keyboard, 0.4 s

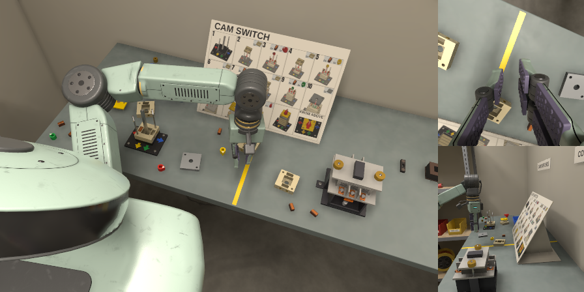R 82 775 532, 0 100 -5, -100 -1 -4, 20. Base. Camera 885, 2 80 59, 100 -2 0

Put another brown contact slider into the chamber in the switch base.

> d88 f28 s49 q6
